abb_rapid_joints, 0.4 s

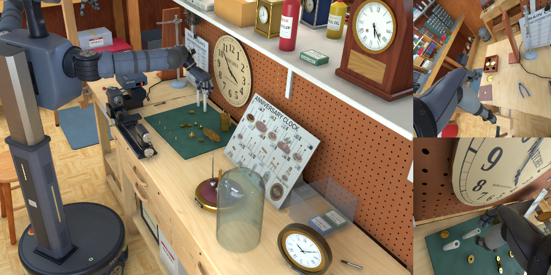R joints 88 45 -107 73 57 -89 117, 616 -438 121, 0 -5 -100, 13 -99 5, 26, tips 15 26 124, 24 68 125, 6 67 125, -10 40 66, -21 39 60. L joints 108 43 -71 102 78 -99 56, 541 175 456, 0 0 -100, -100 0 0, 96, tips 15 12 123, 21 -106 124, 4 -106 125, -13 -107 122, -28 -104 102. Torso joints 718. Base. Camera -1114 -1381 1111, 74 40 -54, 48 -88 0
T_ROB_R: MoveAbsJ [87.9,45.2,-106.6,73.2,56.8,-89.0,116.7], vmax, fine, tool0;
T_ROB_R: g_MoveTo 26.1;
T_ROB_R: Set_thumb [14.9,26.3,124.3];
T_ROB_R: Set_index [23.5,67.6,125.3];
T_ROB_R: Set_middle [6.1,67.2,125.1];
T_ROB_R: Set_ring [-9.8,40.3,66.1];
T_ROB_R: Set_little [-21.4,39.1,59.7];
T_ROB_L: MoveAbsJ [108.2,42.6,-70.9,101.8,77.6,-98.6,56.0], vmax, fine, tool0;
T_ROB_L: g_MoveTo 96.0;
T_ROB_L: Set_thumb [15.1,12.0,123.1];
T_ROB_L: Set_index [21.1,-105.6,124.2];
T_ROB_L: Set_middle [4.0,-106.2,125.3];
T_ROB_L: Set_ring [-12.5,-106.9,121.5];
T_ROB_L: Set_little [-28.1,-104.4,102.2];
Set_torso [718.4];
Set_base [0.0,0.0,0.0];

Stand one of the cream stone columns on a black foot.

T_ROB_R: MoveAbsJ [87.4,45.0,-106.6,73.0,56.6,-88.7,117.0], vmax, fine, tool0;
T_ROB_R: g_MoveTo 26.2;
T_ROB_R: Set_thumb [15.1,26.3,124.3];
T_ROB_R: Set_index [24.3,66.9,125.3];
T_ROB_R: Set_middle [6.0,66.8,125.3];
T_ROB_R: Set_ring [-9.8,40.4,66.0];
T_ROB_R: Set_little [-21.8,39.1,59.3];
